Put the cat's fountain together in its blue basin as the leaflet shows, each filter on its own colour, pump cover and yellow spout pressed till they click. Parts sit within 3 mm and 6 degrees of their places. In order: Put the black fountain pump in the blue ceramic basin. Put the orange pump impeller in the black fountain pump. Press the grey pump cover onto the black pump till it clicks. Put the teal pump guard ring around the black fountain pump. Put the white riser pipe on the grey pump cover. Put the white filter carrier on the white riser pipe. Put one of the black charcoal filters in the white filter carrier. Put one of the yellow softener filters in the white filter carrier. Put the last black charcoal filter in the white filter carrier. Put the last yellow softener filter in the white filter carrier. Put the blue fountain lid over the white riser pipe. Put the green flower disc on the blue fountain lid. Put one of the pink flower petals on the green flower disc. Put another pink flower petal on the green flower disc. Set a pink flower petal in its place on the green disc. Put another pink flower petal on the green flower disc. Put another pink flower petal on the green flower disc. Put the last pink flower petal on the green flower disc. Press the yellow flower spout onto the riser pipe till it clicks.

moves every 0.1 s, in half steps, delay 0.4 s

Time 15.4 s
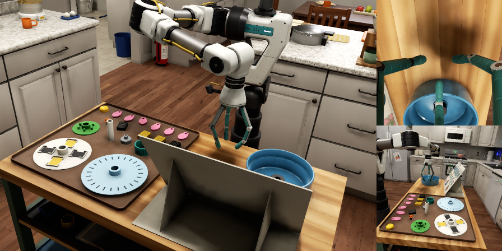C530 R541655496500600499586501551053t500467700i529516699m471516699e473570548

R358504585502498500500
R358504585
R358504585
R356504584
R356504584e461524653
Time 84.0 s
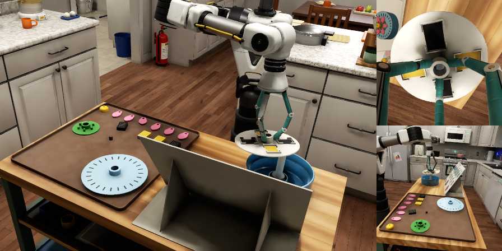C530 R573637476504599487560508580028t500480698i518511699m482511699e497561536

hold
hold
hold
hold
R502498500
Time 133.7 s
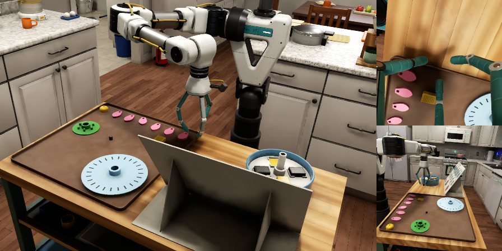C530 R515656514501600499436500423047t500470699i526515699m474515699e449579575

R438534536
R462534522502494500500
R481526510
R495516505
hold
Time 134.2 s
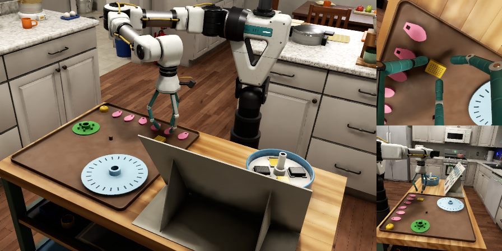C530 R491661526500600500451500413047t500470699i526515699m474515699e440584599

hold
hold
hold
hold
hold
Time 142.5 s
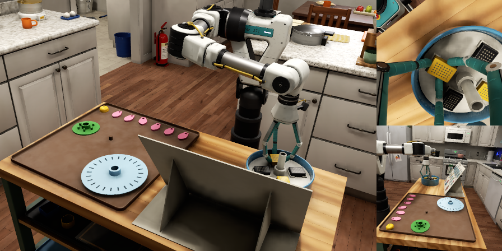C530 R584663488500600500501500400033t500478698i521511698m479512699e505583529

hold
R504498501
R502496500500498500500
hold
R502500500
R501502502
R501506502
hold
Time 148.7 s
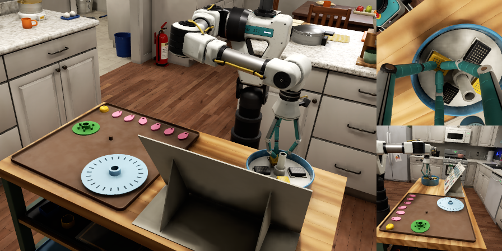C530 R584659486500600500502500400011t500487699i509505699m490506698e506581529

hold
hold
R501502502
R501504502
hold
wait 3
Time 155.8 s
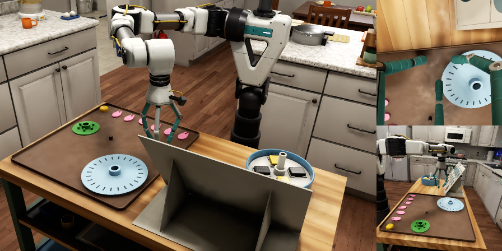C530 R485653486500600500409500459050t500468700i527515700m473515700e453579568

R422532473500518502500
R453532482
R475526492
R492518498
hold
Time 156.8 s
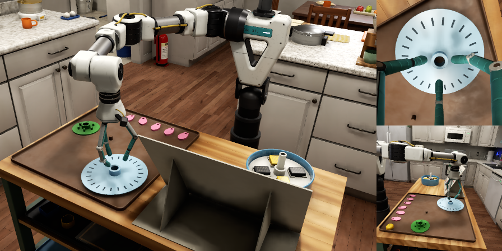C530 R454663477500600501401500488050t500468700i527515700m473515700e454585566

R504496501
R504494501
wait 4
R504508501
R503522503
R503542503
R501552502e502522499
R501550502
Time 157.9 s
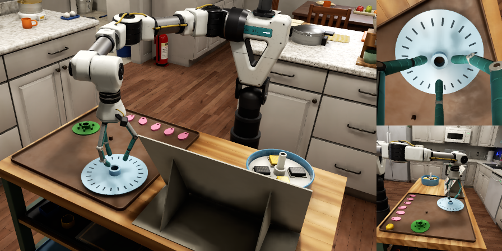C530 R454663476500600500401500488050t500468700i527515700m473515700e454585566

R504538501
R503522503
R504510501
hold
hold
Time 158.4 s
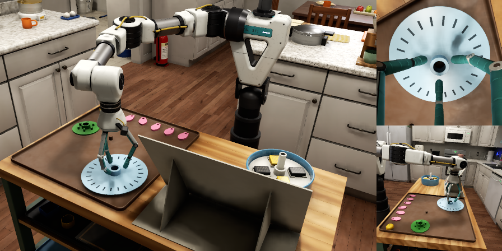C530 R454671476500600500401500488050t500468700i527515700m473515700e455588565

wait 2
Rt500506500i495497500m505497500
Rt500512500i490495500m510495500
Rt500507498i491495498m509495498
Rt500501500i499500500m501500500
Rt500509498i489494497m511493497
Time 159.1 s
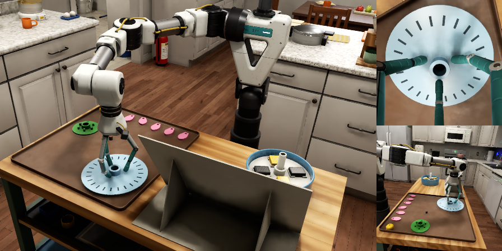C530 R454673476500600500401500488050t500468700i527515700m473515700e455589565

Rt500520494i476487491m523487491
Rt500529489i465480484m535480484
hold
Rm534479484
Rt500525491
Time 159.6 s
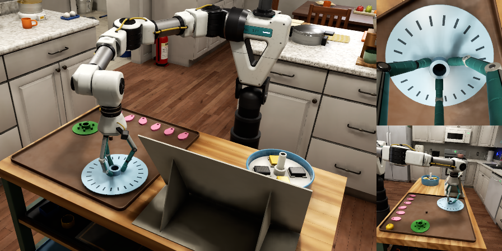C530 R454673476500600500401500488032t500478699i520511699m480512699e455589565

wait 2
R501484502
R505470503
R516446510498500500500
R533430518
R567426539
R599434559498500500500
R627444570
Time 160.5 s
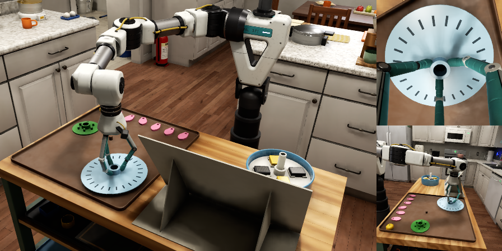C530 R454672477500600500401500488030t500480698i519512699m481512699e455589565

R645452572496500499500
R656454561497500497500i466479484m535480484
R664454546497502497500e505474495
R667450524497502497500
R669448506495500497500
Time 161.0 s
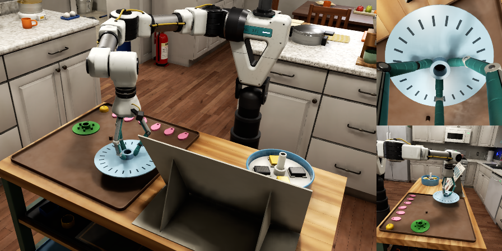C530 R466660484500600498401500488030t500480698i519512699m481512699e450583572

R669448490495500497500
R666446477495500497500
R665448466495500497500
R663448457495500497500
R662452451495500497500e587470412
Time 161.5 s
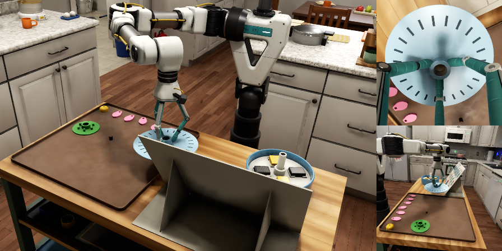C530 R497652491501600495401500489030t500480698i519512699m481512699e452578571

R663454449493500496500
R665460450
R668466454493500496500
R668474463
R668484471494502499500
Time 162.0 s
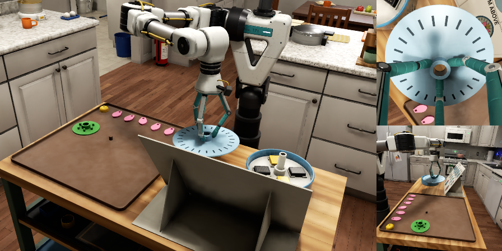C530 R528642484503600492401502489030t500480698i519512699m481512699e466572555

R659496483494502499500
R644506490
R616518495
R589526499
R556530499
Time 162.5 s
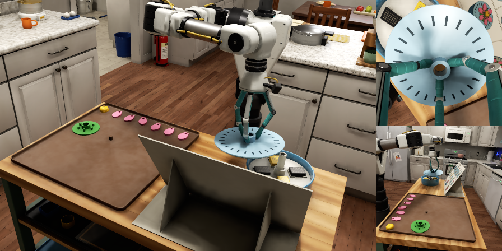C530 R560636475504599488401503489030t500480698i519512699m481512699e488568539

R531528501
hold
hold
R504502501498498500500
hold
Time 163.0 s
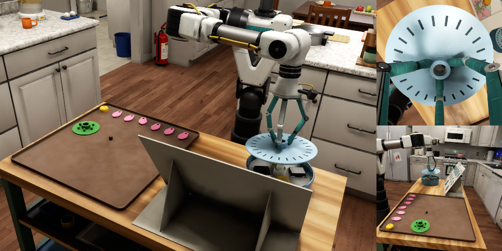C530 R582640474504599487401503490030t500480698i519512699m481512699e504569532

Rt500524492i465480484
hold
hold
hold
R501498502
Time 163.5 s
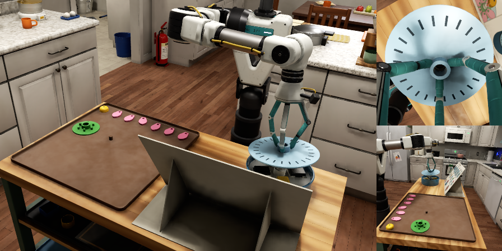C530 R584643474505599486401503489030t500480698i519512699m481512699e504571531

Ri466479484m536480483
hold
R501498502
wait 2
R504500501500498502500
R506504501499496504500
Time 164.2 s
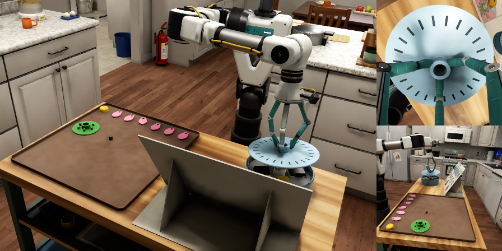C530 R583643474505599486401503489030t500480698i519512699m481512699e504571531

R508506502499494506500
R508508502
hold
R504502499
R505500497
R505500495
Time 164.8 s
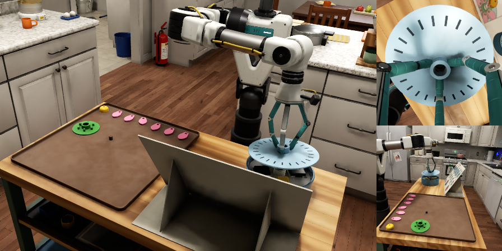C530 R584644474504599486401502487030t500480698i519512699m481512699e505571531

R505500495
R503502497
R502504499503500503500
R502506499511500505500
R505508497519500507500i465480483
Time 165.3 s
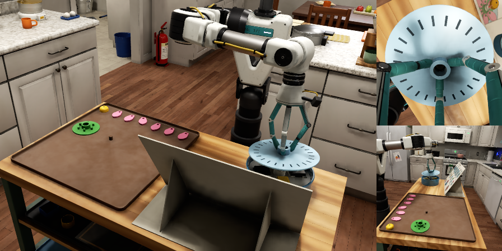C530 R584645473503599485401501486030t500480698i519512699m481512699e506571530

R505508495523500508500
R505506495521500507500
hold
hold
hold
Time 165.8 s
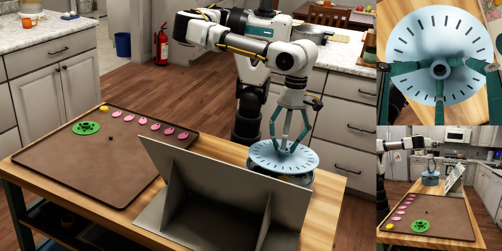C530 R584646473501600492401500486030t500480698i519512699m481512699e509572529

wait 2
R502506500
R502516500
R501526502
R501532502
R501532502
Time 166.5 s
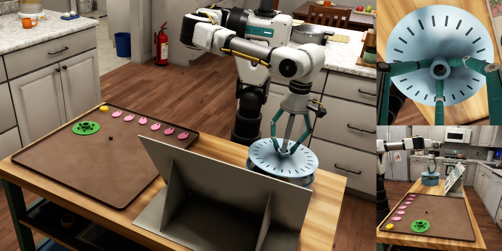C530 R584647473498600499401498486030t500480698i519512699m481512699e515574528

R501530502
R501524502
R501518502
R502512500
R502508500t500523493m536480483
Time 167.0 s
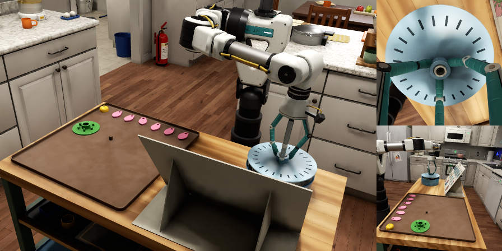C530 R584652473498600499401498486030t500480698i519512699m481512699e515576528

R504506501
R503504503
R501504502
R501502502
hold
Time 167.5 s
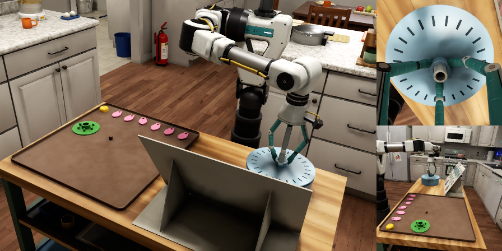C530 R584656473498600499401498486030t500480698i519512699m481512699e515578527

hold
hold
R502500500t500512496i482490493m519490493
Rt500499500i500500501m500500501
Ri501500500m499500500
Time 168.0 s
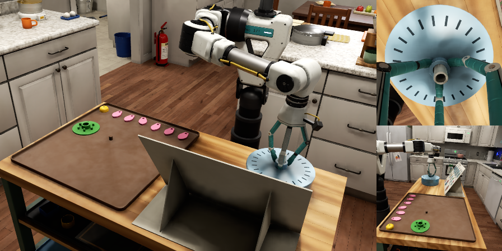C530 R584657473498600499401498486031t500479699i519512699m480511699e514579527

Rt500499500i501501500m499501500
Rt500499500i501501499m499501499
Rt500498500i502501500m499501500
Rt500496500i503501500m497502500
Ri502501500m498501500
Rt500497500i502501500m498501500
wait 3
R501486502
R501472502
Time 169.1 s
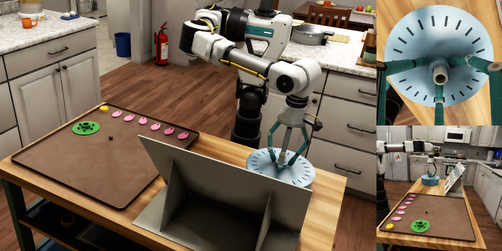C530 R584657472498600499401498486044t500472699i524514699m475514699e515579527

R501446502
R499426504
R483418510
R460424521500504500500
R425448537500508500500
R393476550502514500500
R368496559502518500500e368492552
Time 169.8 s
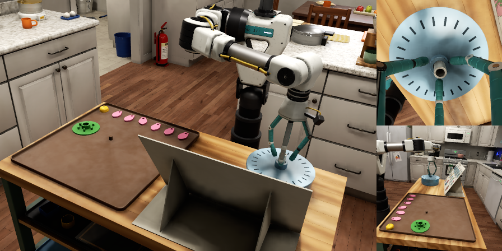C530 R584651473498600499401498486044t500472699i525514699m475514699e514576528

R357508564502522500500e362494561
R351512569500526500500e359500573
R349512570500528500500e361504581
R349512570502530500500
R349510570502532500500
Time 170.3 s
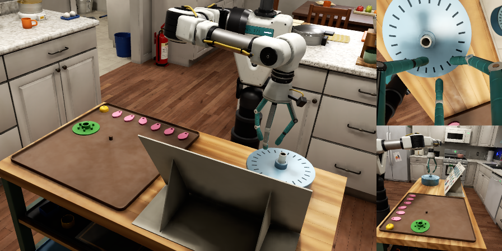C530 R569642479498600499400498492044t500472699i525514699m475514699e499571533

R351510569502534500500
R351510571502534500500
R351510569502534500500
R350512568502536500500e406512623
R350512568500536500500
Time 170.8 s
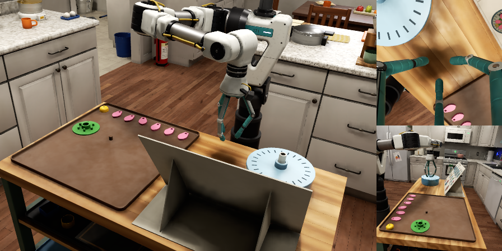C530 R540645492499600499401499510044t500472699i525514699m475514699e472571549

R351514571500538500500
R351514569500538500500
R351518569502538500500
R351520569502538500500
R351520569502536500500e461520628
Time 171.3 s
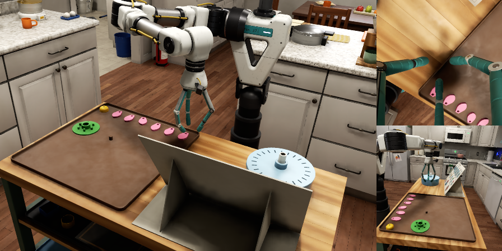C530 R510647504499600499406499533044t500472699i525514699m475514699e452573572

R351522569500536500500e469518626
R351520569500534500500
R350522568500534500500
R350522568500532500500
R350522568502532500500
